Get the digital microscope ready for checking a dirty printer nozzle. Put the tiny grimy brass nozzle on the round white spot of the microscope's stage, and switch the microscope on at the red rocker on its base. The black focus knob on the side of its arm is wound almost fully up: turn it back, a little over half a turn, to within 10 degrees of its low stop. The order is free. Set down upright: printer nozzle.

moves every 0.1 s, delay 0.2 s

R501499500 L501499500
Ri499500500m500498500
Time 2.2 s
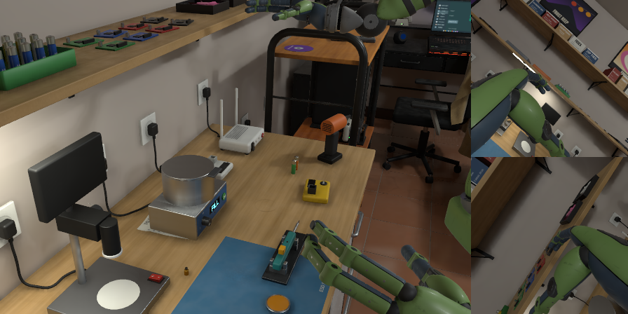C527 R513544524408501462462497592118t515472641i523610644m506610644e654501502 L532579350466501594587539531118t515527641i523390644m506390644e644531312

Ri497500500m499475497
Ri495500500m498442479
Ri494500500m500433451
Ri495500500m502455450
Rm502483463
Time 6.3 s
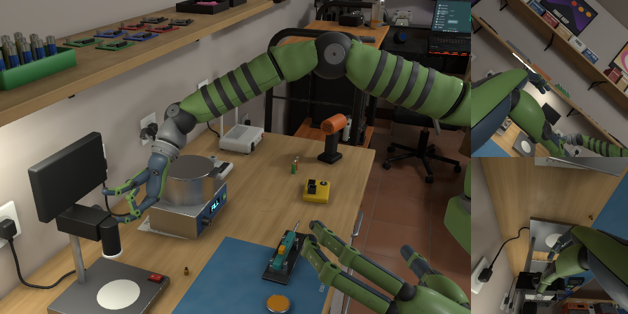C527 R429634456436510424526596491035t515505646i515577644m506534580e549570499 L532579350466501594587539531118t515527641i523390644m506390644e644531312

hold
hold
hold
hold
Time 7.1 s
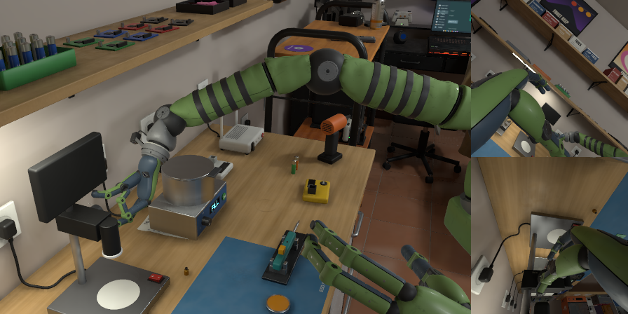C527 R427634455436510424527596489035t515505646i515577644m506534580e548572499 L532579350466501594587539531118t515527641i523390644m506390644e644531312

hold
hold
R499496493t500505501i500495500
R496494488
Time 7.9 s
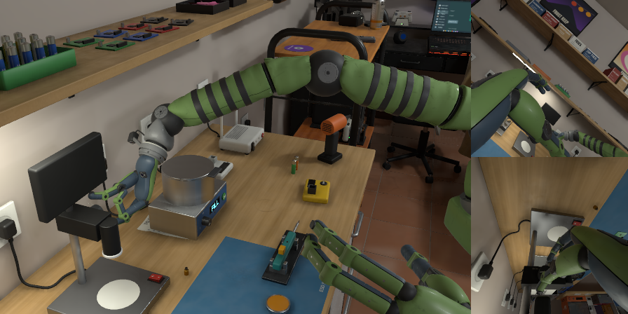C527 R425632451436510424527596489029t516508646i515571644m506534580e547573496 L532579350466501594587539531118t515527641i523390644m506390644e644531312

Rt499505500i500498500
Ri500500499
Rt499505500
Rt499505500
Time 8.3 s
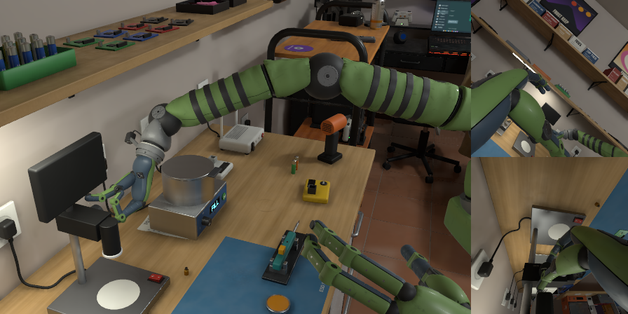C527 R425632450436510424527596489024t516512646i515567644m506534580e547574495 L532579350466501594587539530118t515527641i523390644m506390644e644531312

Rt499505500i500501500
Rt499505500
Rt499505500
Rt499505500
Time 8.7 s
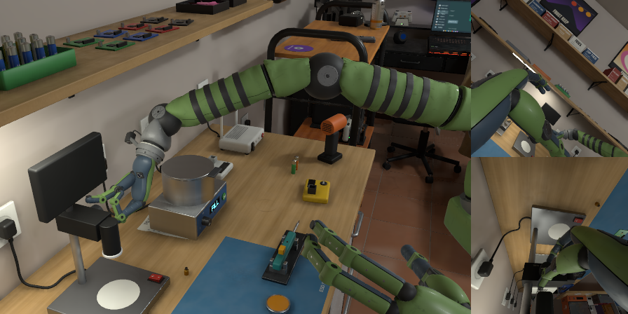C527 R425632450436510424527596489021t516516647i515568643m506534580e547574495 L532579350466501594587539531118t515527641i523390644m506390644e644531312

Rt499501500
Rt499504500i500496499m501499499
Rt499508501i500492499m501500496
R502499500500500501500t499510501i500491498
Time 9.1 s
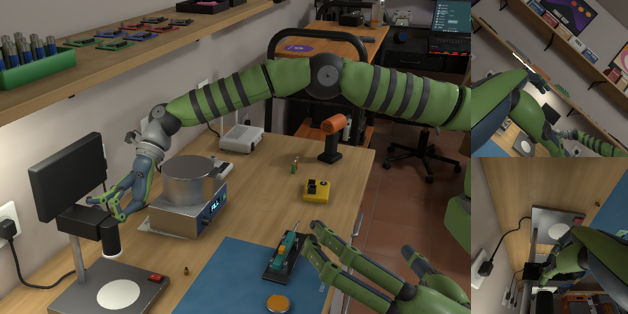C527 R425632450436510424527596489019t516518647i515568643m506534580e547574495 L532579350466501594587539531118t515527641i523390644m506390644e644531312

R502499500502498506500m500500496
R501500500504496514500t499510500i501492498m500500496
R501501501509492526500m500500496
R500502501515488538500m500500496
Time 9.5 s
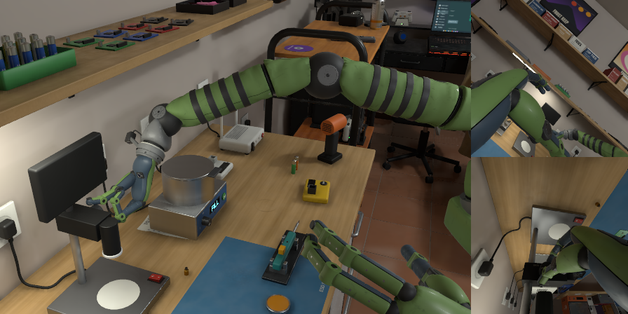C527 R425632450436508423524597490016t517520647i515567643m506535578e547573496 L532579350466501594587539531118t515527641i523390644m506390644e644531312

R500502501520485545500
R499501501523485547500t499509500m501500496
R499500501525485547500
R499499501527486547500
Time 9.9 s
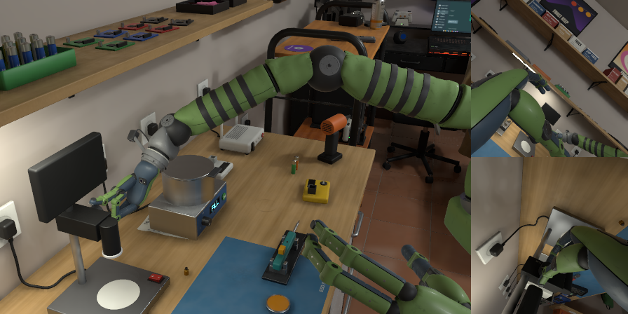C527 R425632450447497415482598508016t516520647i515566643m506535575e549572505 L532579350466501594587539530118t515527641i523390644m506390644e644531312

R499499500529487546500m500500496
R500498500531489545500
R500497499532491545500
R501496498533493545500m500500496
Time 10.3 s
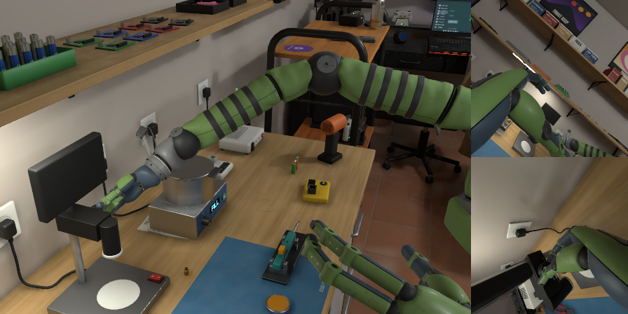C527 R426632450463501407432568528016t516520647i515566643m506535573e551582518 L532579350466501594587539531118t515527641i523390644m506390644e644531312

R502495498534496544500
R502495497534498544500
R502495498529500538500m501501496
R502496498523501530500
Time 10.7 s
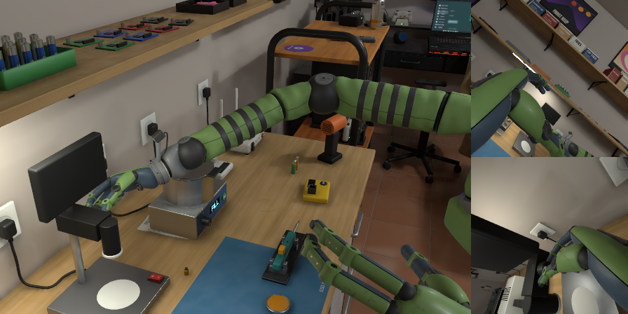C527 R426633450465521409408512538015t516521647i515567643m506536571e555603529 L532579351466501594587539530118t515527641i523390644m506390644e644531312

R502496499514502519500
hold
hold
hold
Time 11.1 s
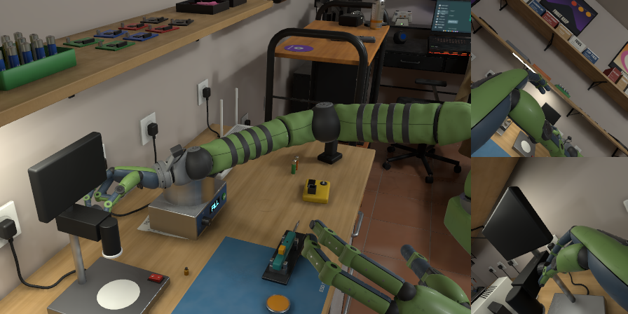C527 R426633450455531416411471536016t516521647i515566643m507536569e558619530 L532579350466501594587539530118t515527641i523390644m506390644e644531312

Rt500507500i501494498
R501498500t500503500i500498499m500500499
Rt500500501i500501500m500500499
R501498500499499499500t500499500m500500499
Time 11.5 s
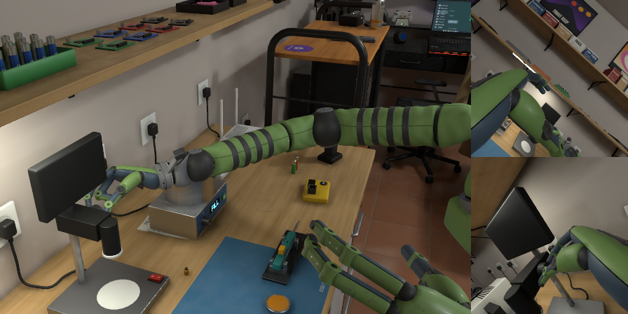C527 R426633450455531416412471537016t516520647i515565643m507536569e559619530 L532579350466501594587539531118t515527641i523390644m506390644e644531312

R501498500494499494500t500499500i500502500
R501499500489499486500t499498500i500503500
R500500500480499475500t499495500i500505500m500500501
R500501501473500466500t499489499i500506500m500500502
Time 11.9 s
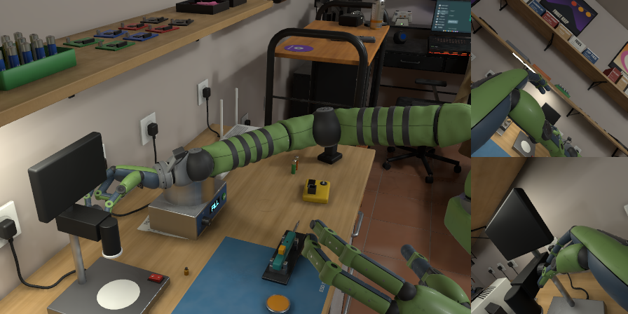C527 R426633450458529414410478537019t516518647i515568643m506536570e558616531 L532579351466501594587539531118t515527641i523390644m506390644e644531312

R499502502467502460500t499491499i500504500m500498508
R500501502466504457500
R500500502467506456500m500500505
R501499502468508456500m500500503e489439457
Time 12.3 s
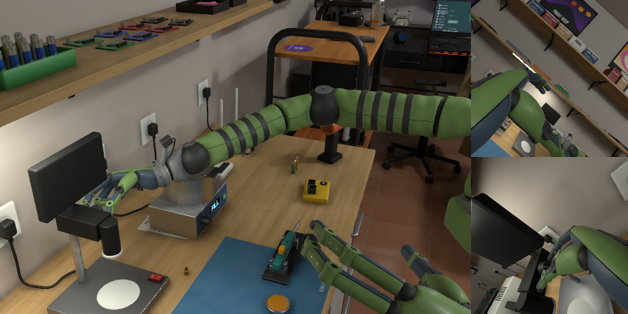C527 R426633449466513407412531536031t516508646i515574643m506535576e554595526 L532579350466501594587539531118t515527641i523390644m506390644e644531312

R502498502470511455500
R503499501471513454500m500500502
R503498500473514454500m500500502
R504499500475514454500
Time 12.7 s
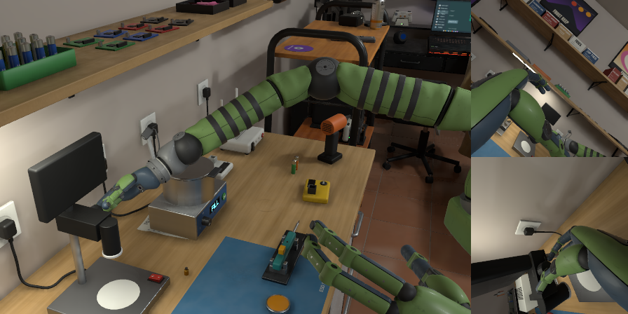C527 R426632450458497409445581522031t516508646i515574643m506535578e551576512 L532579351466501594587539530118t515527641i523390644m506390644e644531313

R504499499478515454500
R504497499480515454500m500499501
R503497499484513459500
R502497499488510467500m501499501
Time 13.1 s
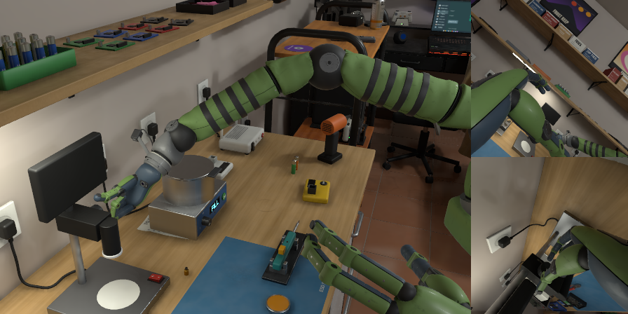C527 R426632450444497417490599503032t516508646i515574643m506535579e549569500 L532579350466501594587539531118t515527641i523390644m506390644e644531313

R502499500494506479500m501499502
hold
R502499500499501497500
hold
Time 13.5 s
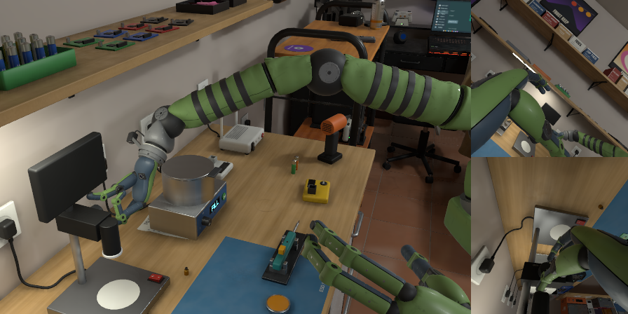C527 R426632450436509424526596489032t516508646i515574643m507535579e547572494 L532579350466501594587539531118t515527641i523390644m506390644e644531313

hold
R500498499t499502500i500499500m500499502
R500498498t499505500i500496500
hold
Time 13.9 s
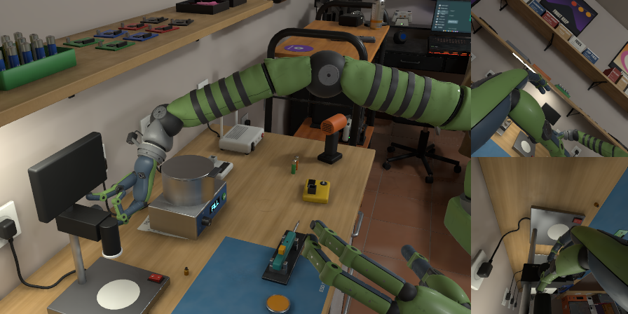C527 R425632450436509424527596489031t516508646i515573643m507534579e547572494 L532579350466501594587539531118t515527641i523390644m506390644e644531312

Rt498505500i500496500
Rt498505500i500496500
Rt498505500i500496500
Rt498505500i500496500
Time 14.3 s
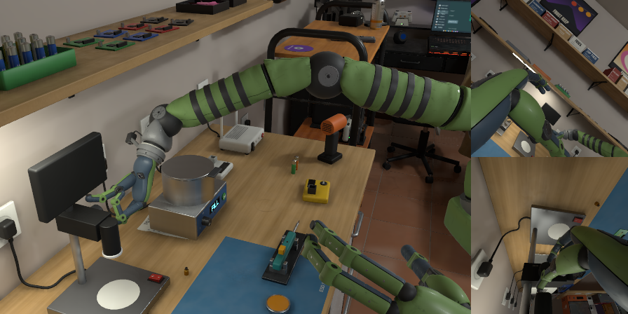C527 R425632450436509424527596489025t517512646i515569643m506535580e547573494 L532579350466501594587539531118t515527641i523390644m506390644e644531313

Rt498505500i500496500
R501498500t498505500i500501500
Rt498500500i500501500
Rt499504500i501496499m500498500
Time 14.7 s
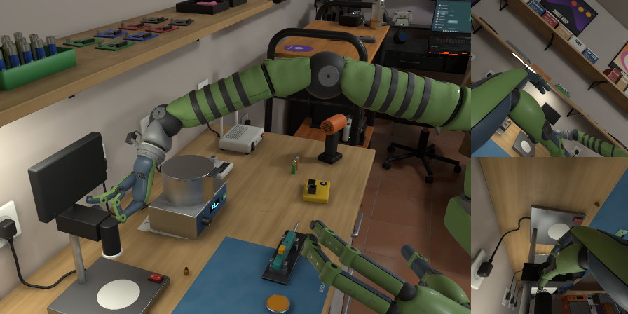C527 R425632450436509424527596489020t516515647i515565644m506535580e547573494 L532579350466501594587539531118t515527641i523390644m506390644e644531313

Rt499508501i501492498m500499497
Rt499511501i501490498m500500496
R501499500501499502500m500500496
R501499500503497509500i500490497m501500496
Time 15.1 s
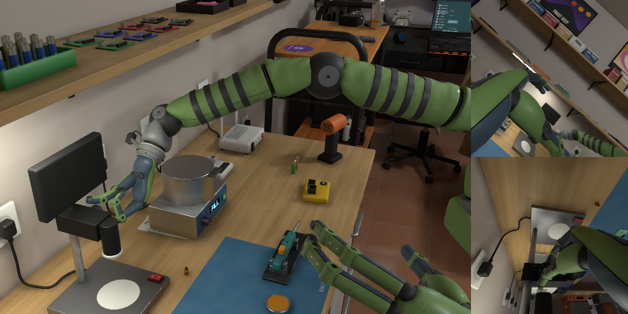C527 R425632450436509424527596489018t516517647i516565643m506535578e547573494 L532579350466501594587539531118t515527641i523390644m506390644e644531313

R501500500506495518500t499505500i500493498m501500496
R501501501511491531500t499502500i500496499m500500496
R500501501516488540500m500500496
R500501501520485544500
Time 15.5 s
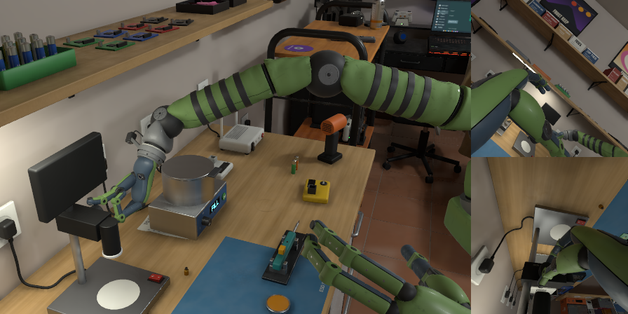C527 R425632450438505422516599494018t516518647i515564643m507536576e548570496 L532579350466501594587539530118t515527641i523390644m506390644e644531313

R500500501523485545500t500504500i501495499m501499497
R499499501525486545500i501494499m501499497
R500498500527487545500m500500497e504529540
R500497500529488544500m500500496
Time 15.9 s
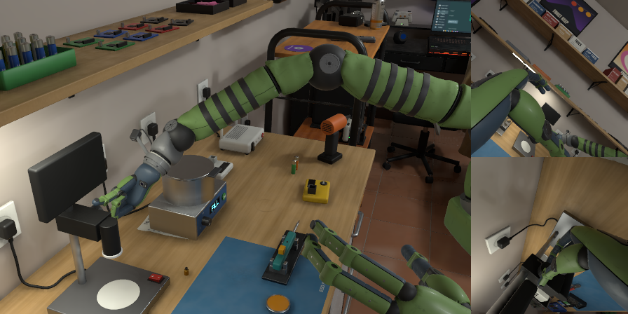C527 R425632450452496412465593515018t516518647i515565644m507536573e550573507 L532579350466501594587539531118t515527641i523390644m506390644e644531313

R501496499531489544500t499505500i500494498
R501496498532491544500i500493498m500500497
R502495498532493543500t499507500i501491497m500500497
R503495497533495543500t499508500i501490497
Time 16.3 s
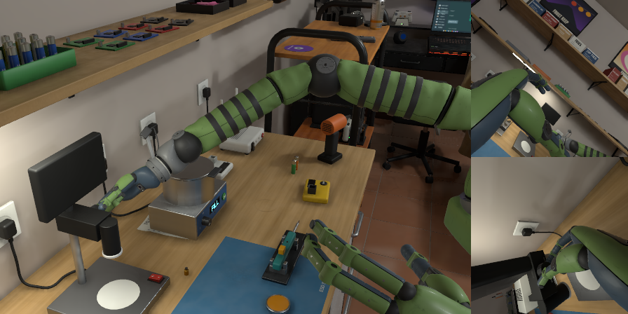C527 R426633450465506407423554533018t516518647i515565644m506536571e552586521 L532579350466501594587539530118t515527641i523390644m506390644e644531312

R504495497533497543500t499507501m501500497
R504495497529499538500
R504496498522501530500
R503496498513501519500
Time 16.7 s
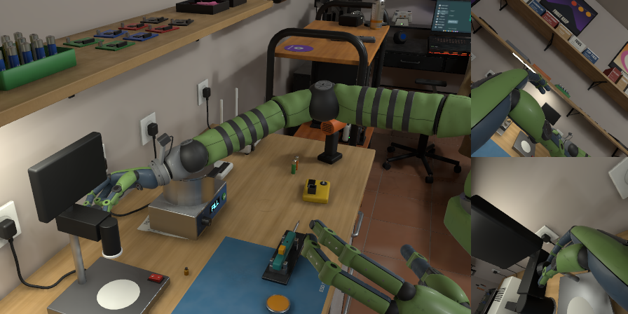C527 R426633450461527412408490538017t517520647i514566644m507537569e557610530 L532579351466501594587539530118t515527641i523390644m506390644e644531312

hold
R502499498502500503500
hold
hold
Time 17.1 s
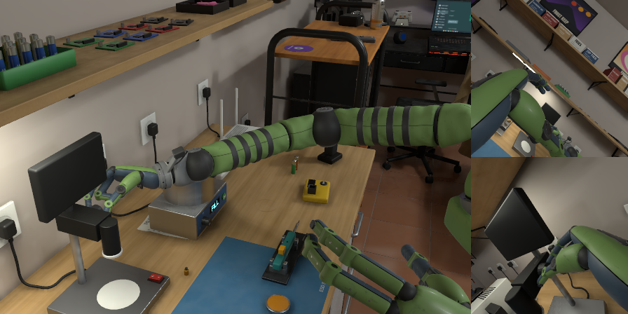C527 R426633450455531416411471537016t518520647i515565644m507537569e559620530 L532579350466501594587539530118t515527641i523390644m506390644e644531312

R502500500t497505500i501492498m500500498
R503499502t499502500i501496499m500500499
R508498511t500499500i500501500m500499500
R514497520500501500500m501500500
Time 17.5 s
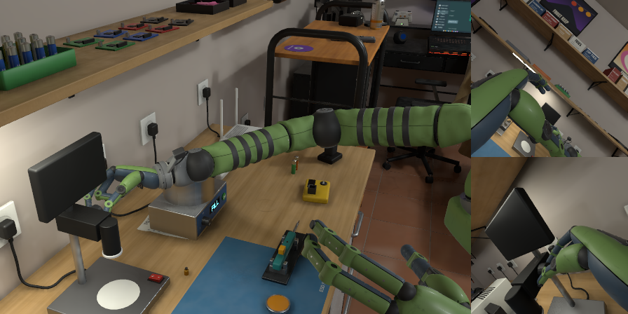C527 R426633450455531416411471537016t517520647i515565644m507537568e559620530 L532579351466501594587539530118t515527641i523390644m506390644e644531312

R524503519501504496500t500497500i500501500m501500500
R533511509502507490500t499496500i500502500m500500501
R538521494503510485500t498490499i500508500m500497504
R539527484503511483500t497490499m500499504
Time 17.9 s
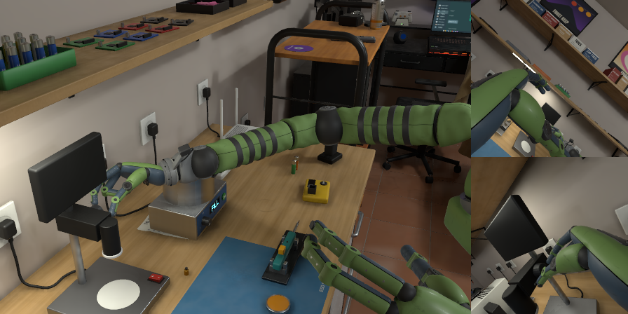C527 R431634455454532417412473539018t518518647i515567644m507536569e563618538 L532579351466501594587539530118t515527641i523390644m506390644e644531312

R538529479504512482500m500496506
R538529478504512482500m500497506
R538528477504512482500t498499499m500498505
R538530478504512482500m500499504
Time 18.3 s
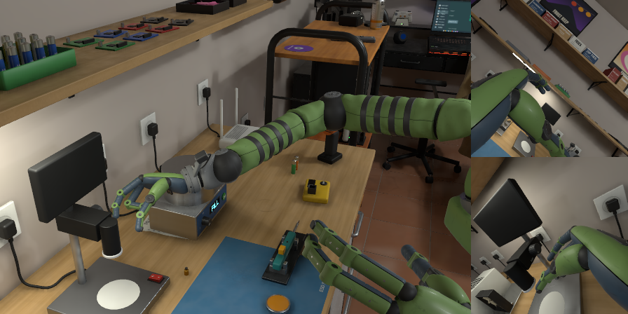C527 R443643451451544425414489550031t517508647i515574644m507533573e564609542 L532579350466501594587539531118t515527641i523390644m506390644e644531312

R537530477504512481500m500500503
R535530478504511482500m500500503
R528533482503509486500
R519536488503506491500m500500503e491513485
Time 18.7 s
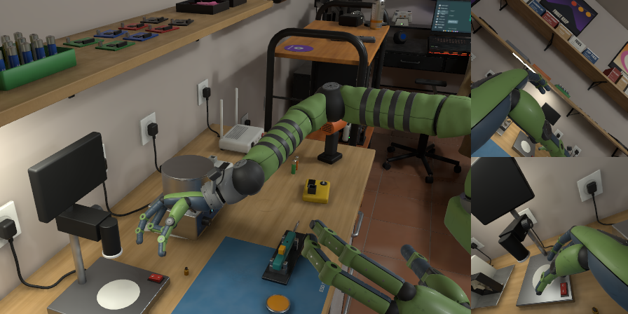C527 R457656443452559435422506563032t517507646i515574644m506533576e561603538 L532579350466501594587539530118t515527641i523390644m506390644e644531312

R510533494502503495500
R505526498m500500503
R502517499
R501512499m500500503
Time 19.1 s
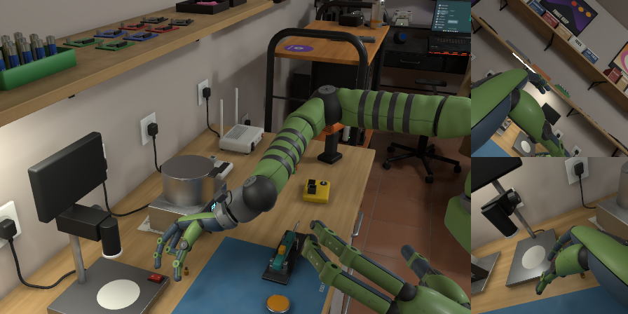C527 R462667440453564439427510567032t516507646i515574644m506534577e559608534 L532579350466501594587539531118t515527641i523390644m506390644e644531312

hold
R501504500
R501502500
Rm500500502
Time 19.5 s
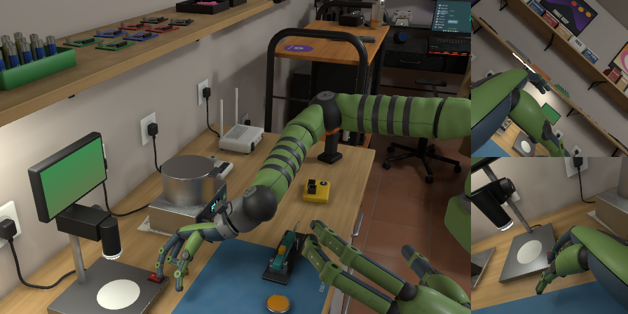C527 R462670440453564439427510567031t516508646i515574643m506534579e559609534 L532579350466501594587539531118t515527641i523390644m506390644e644531312

hold
R501499500
R501488501i499502501
R504477504499500500500e503487507
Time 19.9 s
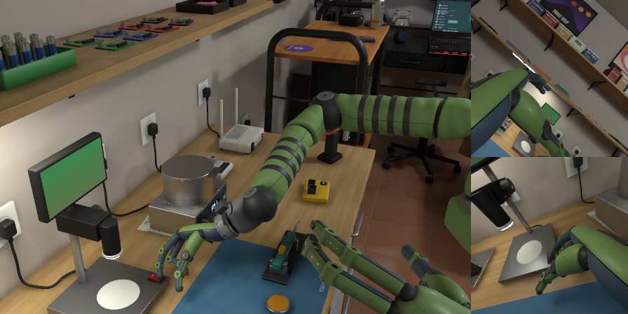C527 R462670440453564439427510567031t516508646i516573643m506534579e559609534 L532579350466501594587539531118t515527641i523390644m506390644e644531312

R514473517499501503500e513489521
R526480533499502506500e525497535
R535490547499503509500i500499500e537503547
R538499552499503510500e543511548
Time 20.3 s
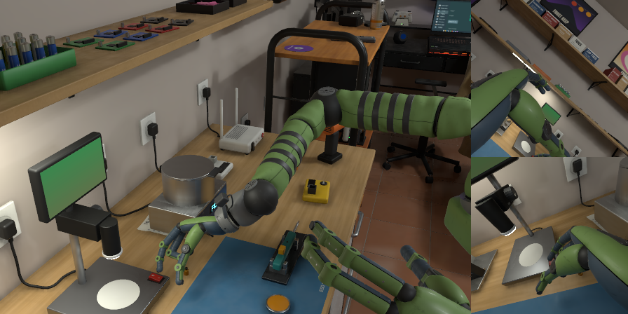C527 R464664443452563439427509568032t516508646i515575644m506534579e562606540 L532579350466501594587539531118t515527641i523390644m506390644e644531312

R536509547499502509500e543519542
R529518538499502508500e537526531
R517524522e523526516
R506525508
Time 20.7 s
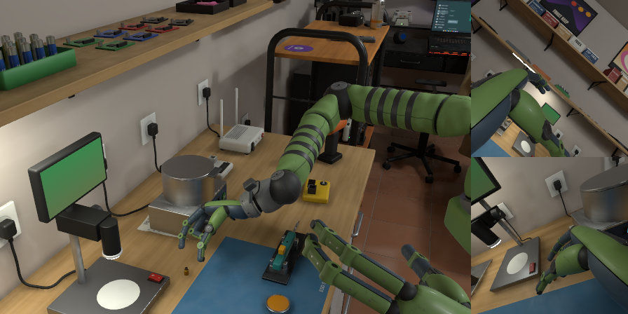C527 R476664460444557441428502570032t516508646i515574644m506534579e576611554 L532579350466501594587539530118t515527641i523390644m506390644e644531312

R500518500
hold
hold
hold
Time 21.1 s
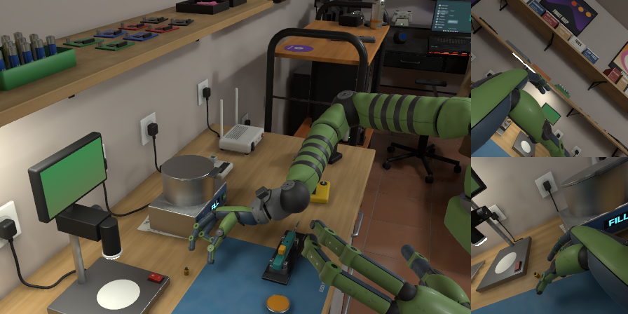C527 R478672463441555441429500570032t516508646i515574644m506534579e579617555 L532579350466501594587539531118t515527641i523390644m506390644e644531312

hold
hold
hold
hold
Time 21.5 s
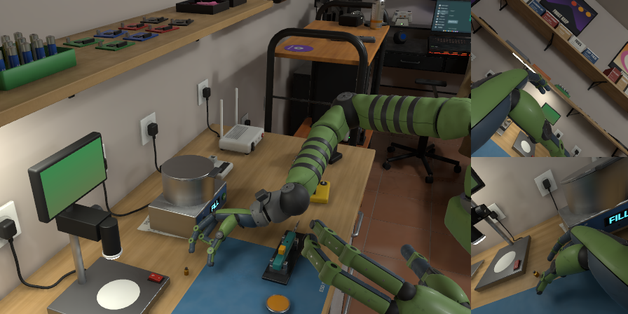C527 R478672463441555441429500571032t516508646i515574644m506534579e579617555 L532579351466501594587539530118t515527641i523390644m506390644e644531312

hold
hold
R493503493t499505500i500494499
R486507488
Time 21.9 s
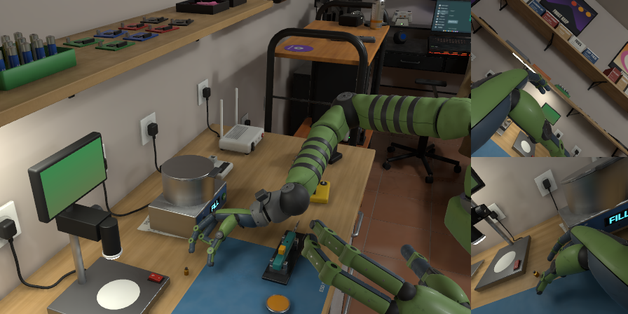C527 R478672463441555441429500570032t516508646i515574644m506534579e579617555 L532579351466501594587539530118t515527641i523390644m506390644e644531312

R481511483t499505501i501494500
R482511483t499505500i501496500
R486509486t499505500i500496500e488513484
R490505490500500501500i500495500
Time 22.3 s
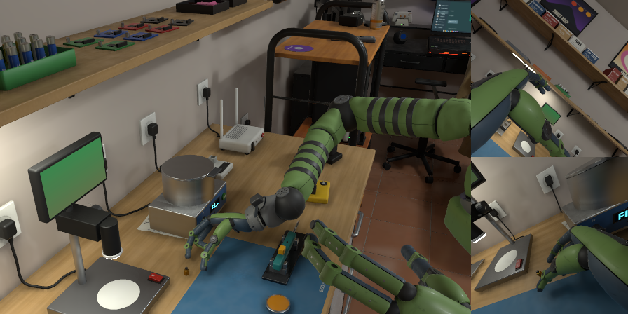C527 R473675460442555441429500570024t516512647i515568644m506535580e574619550 L532579350466501594587539531118t515527641i523390644m506390644e644531312

R495503495t499505500i500496500
R498500496t499505500i500495500
Rt499505500i500495500
R500499499t499505500i500495500
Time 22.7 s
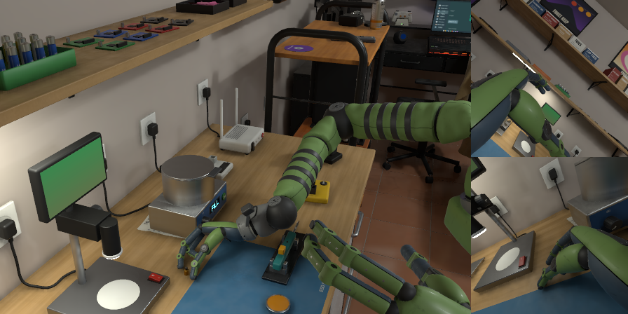C527 R469677456441555440429500570017t516517647i515562644m506535580e572622547 L532579350466501594587539531118t515527641i523390644m506390644e644531312

Rt499505500i500495500
Rt499505500i500495500
Rt499505500i500495500
Rt499505500i500495500
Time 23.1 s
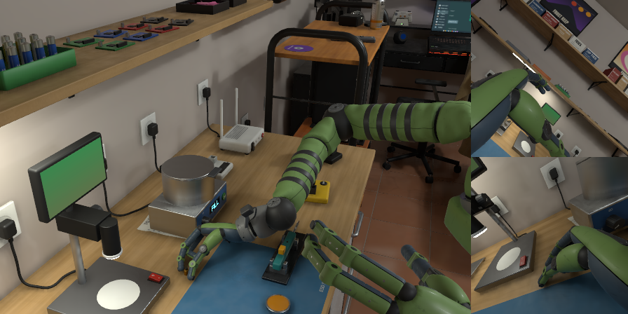C527 R469677456441555441429500570009t516522647i516556644m506535580e572622547 L532579350466501594587539531118t515527641i523390644m506390644e644531312

Ri500495500
Rt499500500i500499500
Rt499503500i500496498m501499500
Rm501499497
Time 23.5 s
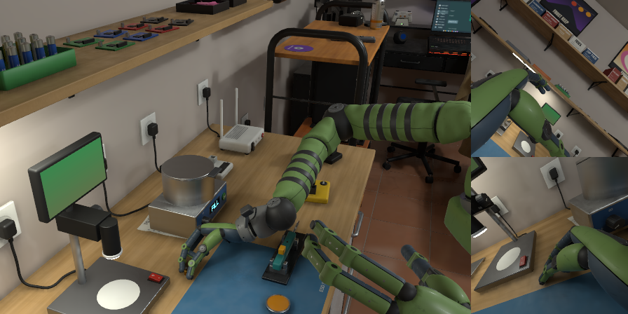C527 R469677456441555441429500570004t516524647i516552645m506535580e572622547 L532579350466501594587539531118t515527641i523390644m506390644e644531312

Rt499505500m500500496
Rm500500496
Rm500500496
Rm501500496
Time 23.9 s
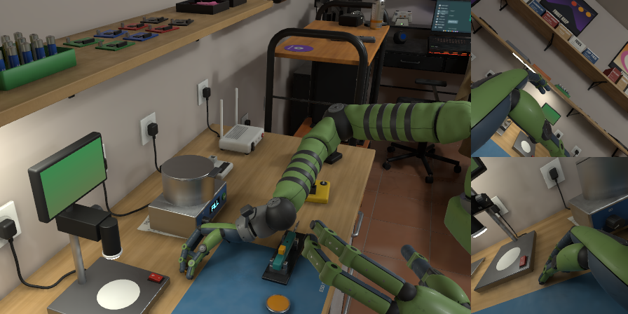C527 R469677456441555441429500570004t517524647i515551644m506535578e572622547 L532579350466501594587539531118t515527641i523390644m506390644e644531312

hold
R501499501i500496499
Rm500500496
hold
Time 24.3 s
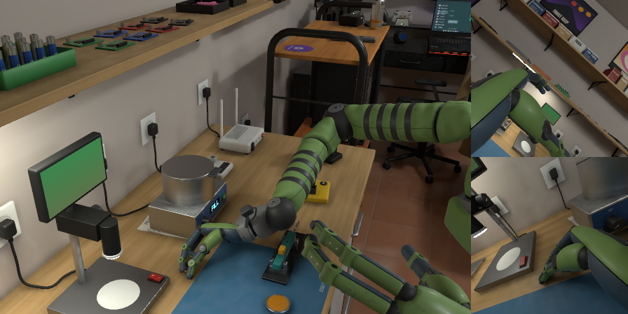C527 R469677456441555441429500570003t517525647i515551644m507535577e572622547 L532579350466501594587539531118t515527641i523390644m506390644e644531312

hold
R501486500
R499472499
R487462491
